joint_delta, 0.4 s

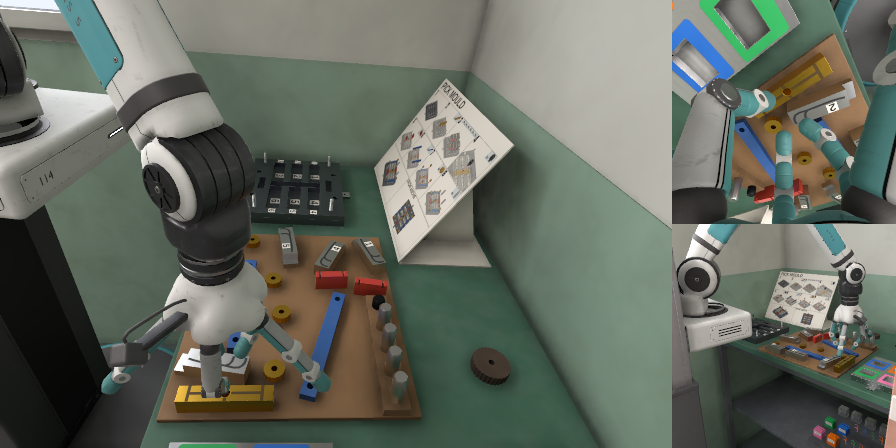R joints 29 28 115 0 37 -128, 476 -232 95, 0 0 -100, -14 99 0, 33, tips 0 -27 145, 112 -37 130, 14 19 145, -14 18 145, -112 -37 130. Torso joints 707. Base. Camera 601 -517 502, -3 83 -56, 99 9 8

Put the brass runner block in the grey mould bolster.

R498549496491456510493t500504500i499501501m499499500r500499500l501501501 B500500500
